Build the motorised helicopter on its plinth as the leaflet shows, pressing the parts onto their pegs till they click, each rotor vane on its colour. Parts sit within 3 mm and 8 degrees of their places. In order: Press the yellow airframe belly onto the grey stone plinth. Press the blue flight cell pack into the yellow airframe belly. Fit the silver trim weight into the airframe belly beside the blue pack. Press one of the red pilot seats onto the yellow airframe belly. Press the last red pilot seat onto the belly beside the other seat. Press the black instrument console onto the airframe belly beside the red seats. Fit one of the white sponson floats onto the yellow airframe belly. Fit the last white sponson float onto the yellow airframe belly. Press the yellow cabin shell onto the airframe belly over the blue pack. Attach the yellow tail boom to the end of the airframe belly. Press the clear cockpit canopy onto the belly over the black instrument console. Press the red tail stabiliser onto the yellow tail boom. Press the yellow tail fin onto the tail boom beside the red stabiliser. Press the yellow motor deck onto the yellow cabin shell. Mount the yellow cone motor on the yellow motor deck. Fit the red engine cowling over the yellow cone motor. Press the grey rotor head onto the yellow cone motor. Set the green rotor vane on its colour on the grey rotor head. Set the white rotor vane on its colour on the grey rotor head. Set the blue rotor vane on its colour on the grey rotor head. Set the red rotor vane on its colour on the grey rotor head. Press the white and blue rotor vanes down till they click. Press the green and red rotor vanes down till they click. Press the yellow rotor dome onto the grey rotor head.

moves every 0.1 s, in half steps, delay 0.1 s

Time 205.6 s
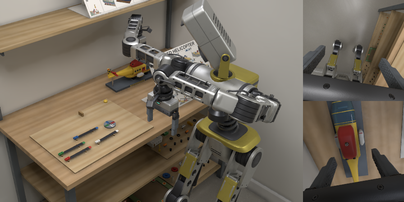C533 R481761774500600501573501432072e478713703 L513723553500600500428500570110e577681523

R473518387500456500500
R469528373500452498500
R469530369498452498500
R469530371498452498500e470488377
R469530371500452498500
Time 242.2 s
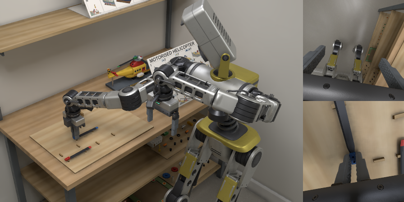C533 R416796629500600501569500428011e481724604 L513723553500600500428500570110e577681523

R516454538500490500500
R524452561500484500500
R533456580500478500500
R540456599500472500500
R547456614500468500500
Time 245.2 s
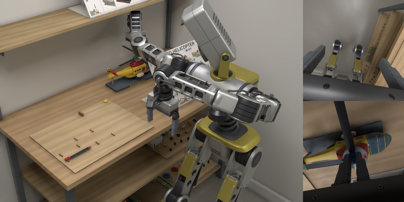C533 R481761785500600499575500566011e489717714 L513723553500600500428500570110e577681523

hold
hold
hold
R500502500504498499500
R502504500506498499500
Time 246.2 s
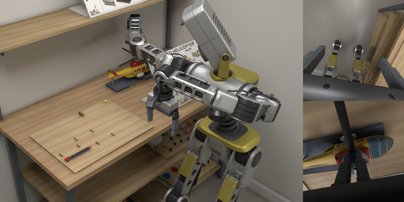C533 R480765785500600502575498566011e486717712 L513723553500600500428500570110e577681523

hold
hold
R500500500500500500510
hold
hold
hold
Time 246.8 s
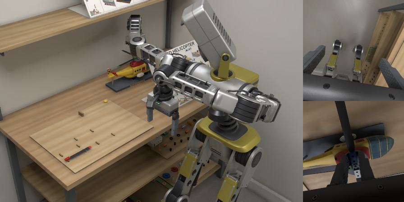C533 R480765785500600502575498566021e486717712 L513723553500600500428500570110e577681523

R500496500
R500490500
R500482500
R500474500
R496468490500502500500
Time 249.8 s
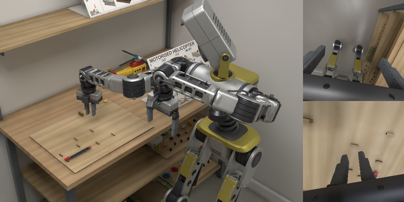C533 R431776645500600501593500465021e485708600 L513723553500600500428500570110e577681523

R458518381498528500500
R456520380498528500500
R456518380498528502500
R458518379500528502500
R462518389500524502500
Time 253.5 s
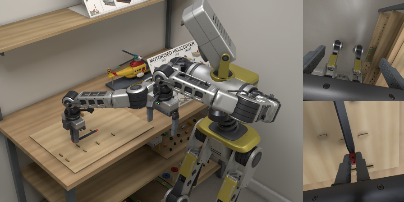C533 R422785615499600500570500429011e490714595 L513723553500600500428500570110e577681523

R546476622502502498500
R547476624
R547478624
R546478620
R546476620500502500500
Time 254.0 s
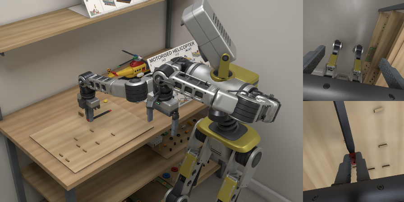C533 R433779644500600500570500428011e487710598 L513723553500600500428500570110e577681523

R546474620
R546476620
R546476622
R546476622
R546474620502502500500
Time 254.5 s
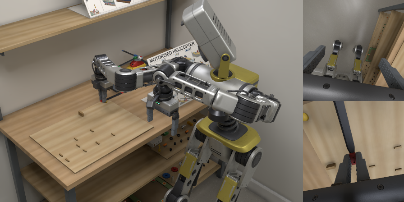C533 R445772677500600500569500428011e475706612 L513723553500600500428500570110e577681523

R546474620
R546474620500502500500
R546476620
R546476620
R546474620502502500500
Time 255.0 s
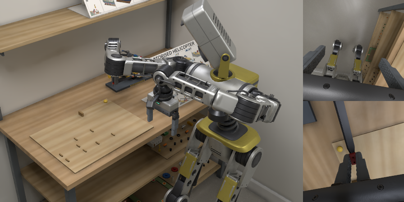C533 R458765709500600499568500427011e464702638 L513723553500600500428500570110e577681523

R546474620
R546476618
R546478620
R546482620
R546486620502502500500
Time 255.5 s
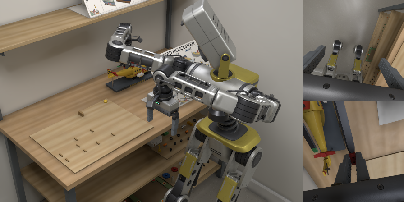C533 R470759741500600500567500426011e463701669 L513723553500600500428500570110e577681523

R546492620
R544496622502502502500
R541500613
R534500596500502502500
R526506571
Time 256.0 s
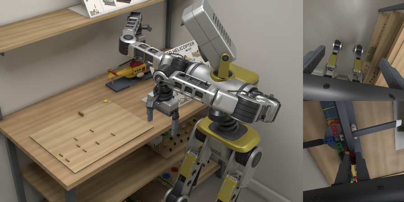C533 R484757775501600500567499425011e480712706 L513723553500600500428500570110e577681523

R518518550
R509524531
R503528516
R499522504
R498510500
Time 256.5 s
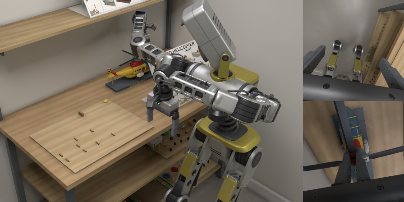C533 R487762785500600500566500425011e488717713 L513723553500600500428500570110e577681523

hold
hold
R500502500504500499500
R500506500506498499500
R500508498
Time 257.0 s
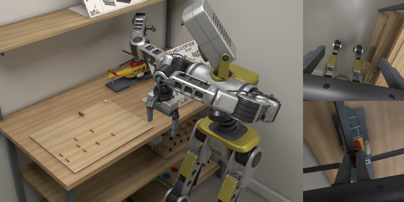C533 R487763785500600502566501425011e486716711 L513723553500600500428500570110e577681523

R500508500
R502508500
R502508500
hold
R498502500
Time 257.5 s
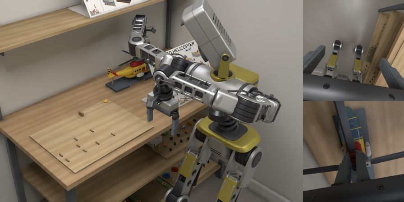C533 R487765785500600503567502426011e485716711 L513723553500600500428500570110e577681523

hold
hold
R500500500500500500517
hold
hold
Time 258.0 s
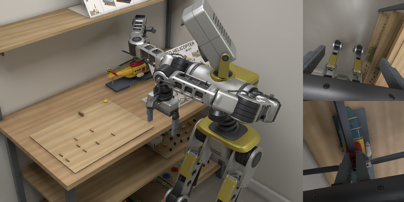C533 R487766785500600503567502425028e485716711 L513723553500600500428500570110e577681523

hold
R500492500
R500480500
R493478493498500500500
R477486482496502501500
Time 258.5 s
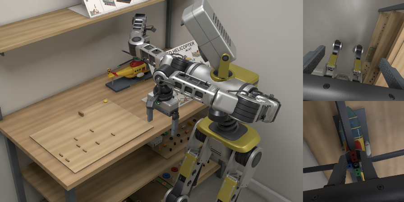C533 R487762784500600502567501425028e485716711 L513723553500600500428500570110e577681523

R474496478496502501500
R484502486
hold
hold
hold
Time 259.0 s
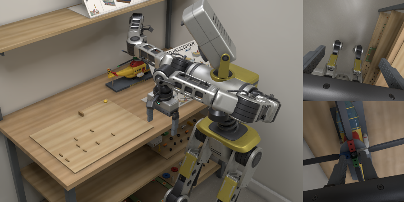C533 R483762781500600500566500425028e483714709 L513723553500600500428500570110e577681523

hold
R502502502
R502504502
R502508500
R500510500
R500512500
R500512500
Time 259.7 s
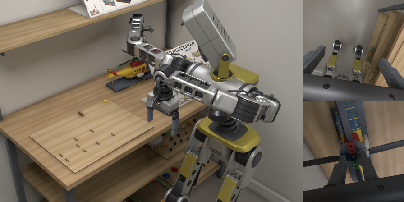C533 R484764781500600500566500425028e483715709 L513723553500600500428500570110e577681523

R500514498
R500520500
R500524500
R500528500
R500534500
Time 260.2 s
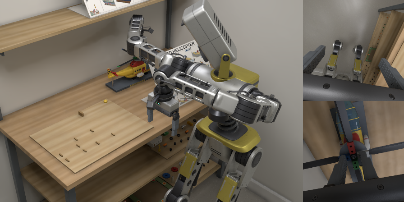C533 R484764781500600502566501425028e483714709 L513723553500600500428500570110e577681523

R500538500
R500542500
R497506505498500500500
R498506502496500501500
hold
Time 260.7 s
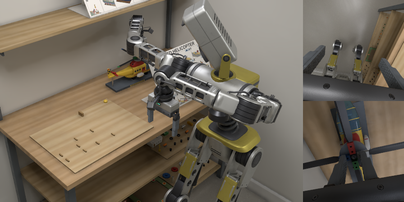C533 R484764781500600502566501425028e483714708 L513724552500600500428500570110e578681523

hold
hold
hold
R502498498496502501500
R502490498496504501500
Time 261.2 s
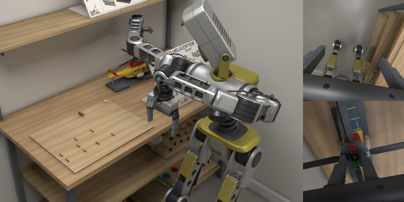C533 R483764781500600502567501425028e483714708 L513723553500600500428500570110e577681523

R502490500498512500500
R500494498500524500500
R500498500500542500500
R500500500500556500500
R500502500500568500500
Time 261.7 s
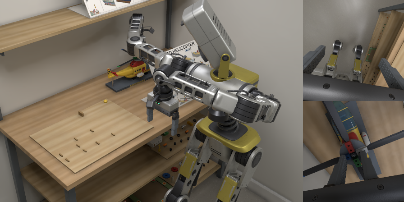C533 R484763781500600500547500412028e483715709 L513723553500600500428500570110e577681523

R498500500500578500500
R500500500500584500500 L500502500
R500500500500586500500
R500500500500586500500
R498500500500582500500
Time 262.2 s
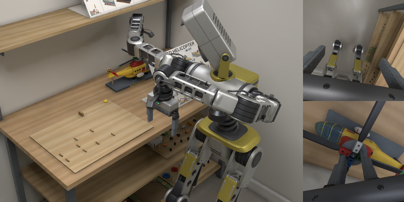C533 R483763781500600500475500403028e483715709 L513723553500600500428500570110e577681523

R500500500500572500500
R500500500500560502500
R500500500500544502500
R500500500500530500500
R500500500500516500500
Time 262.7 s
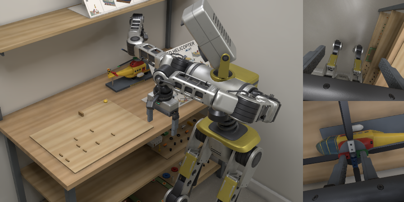C533 R483763781500600500427500432028e483715709 L513723553500600500428500570110e577681523

hold
hold
hold
R500504500
R502506500
R502508500
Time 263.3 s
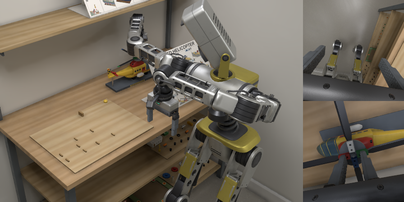C533 R484763781500600500425500434028e483715709 L513723553500600500428500570110e577681523

R500510498
R500512498
R500514498
R500520500
R500524500
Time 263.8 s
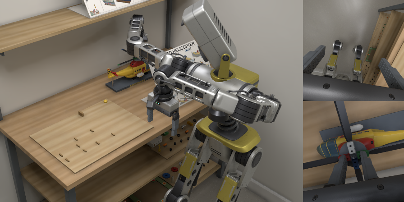C533 R484764781500600502425501434028e483714709 L513723553500600500428500570110e577681523

R500530500
R500534500
R500538500
R500544500
R497506505498500500500
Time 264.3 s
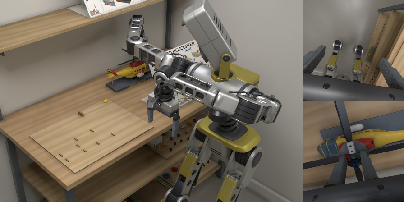C533 R484764781500600503425502433028e482714708 L514724552500600500428500570110e577681523

R498504502496500501500
hold
hold
hold
hold
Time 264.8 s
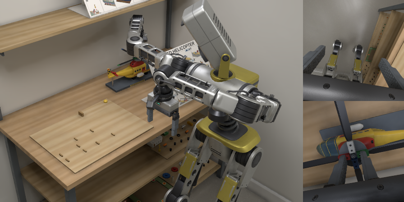C533 R483764782500600502426501433028e483714709 L513723553500600500428500570110e577681523

R502500498496502501504
R501494496
R502484498
R497474496500496500500
R491472485500486500500
R481474469500472500500
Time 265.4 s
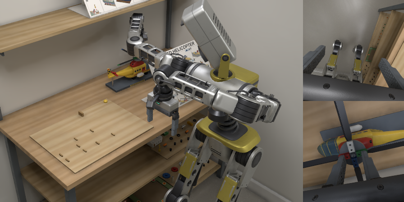C533 R484761781500600500426500433032e483714709 L513723553500600500428500570110e577681523

R467484449500454500500
R456494430500440500500
R447504411500424498500
R441510396500412498500
R436512391500406498500
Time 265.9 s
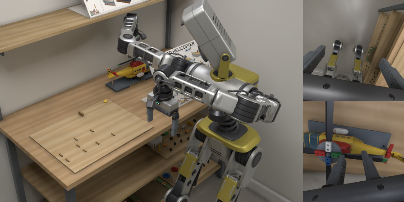C533 R474758766499600500463500407032e472705693 L513723553500600500428500570110e577681523

R436516391500406498500
R436530393500406500500
R436546393500404500500
R434554391500404498500
R436556395500408498500
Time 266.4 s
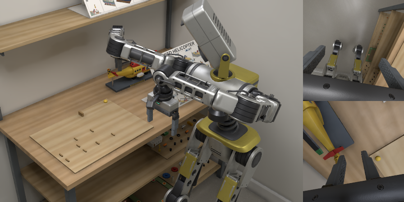C533 R457765737499600501547501412032e464697666 L513723553500600500428500570110e577681523

R444560408498420500500
R455566424498434500500
R467568445500452500500
R478566463500468500500
R487552482500482500500
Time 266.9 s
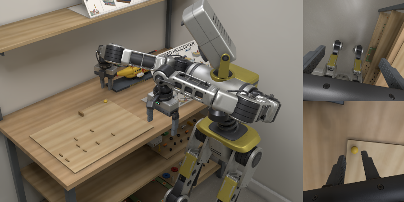C533 R443784713500600500593500464032e462699650 L513723553500600500428500570110e577681523

R495538495
R500524500
R500516500
hold
hold
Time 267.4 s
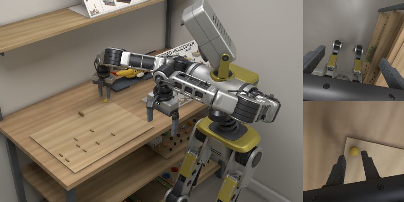C533 R442792712500600500595500469032e462702651 L513723553500600500428500570110e577681523

hold
R502518500
R504534499
R502536502
R500524500
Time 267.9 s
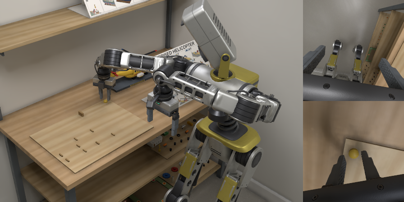C533 R442795712500600500595500469032e461704652 L513723553500600500428500570110e577681523

R500512500
hold
hold
hold
R500500500500500500468
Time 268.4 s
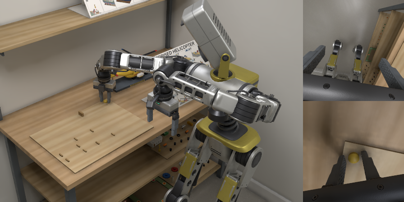C533 R442799712500600500595500469032e461706653 L513723553500600500428500570110e577681523

hold
hold
hold
R500494500
R500482500
R500468500
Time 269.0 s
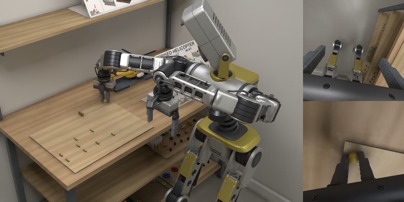C533 R442798712500600500595500469021e461705653 L513723553500600500428500570110e577681523

R500454500
R506442509500498500500
R516434524500496500500
R525432542500492500500
R536432561500490500500
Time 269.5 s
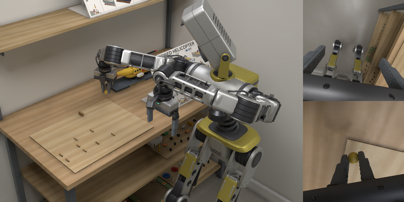C533 R444783715500600500596500471021e462699651 L513724553500600500428500570110e577681523

R547432579500486500500
R558430596498482500500
R564430605500482498500
R564432609500482500500
R564444609500480500500
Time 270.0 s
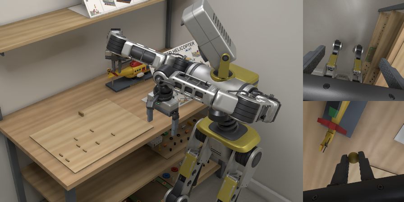C533 R459765739500600500599500485021e465693667 L513723553500600500428500570110e577681523

R564466609500480500500
R562482609502480500500
R562488609502480502500
R559492600500482502500
R550496585500486500500
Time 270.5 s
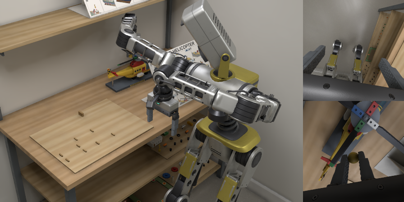C533 R476757768500600500600500503021e473698693 L513724553500600500428500570110e577681523

R537506567502488500500
R526520546502492500500
R515522528502496502500
R506516513500498502500
R501508504
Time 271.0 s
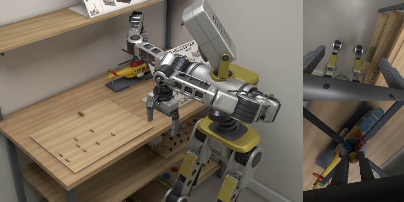C533 R483760781500600500599500511021e483713709 L513723553500600500428500570110e577681523

hold
hold
R500500500
hold
R500502500502500500500
R502504500502498500500
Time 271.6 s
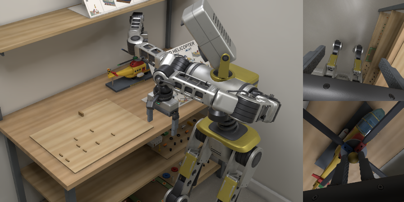C533 R484761781500600500599500512021e484713709 L513723553500600500428500570110e577681523

R500504498502498500500
R500508500502498500500
R500510500
R500512500
R500512500
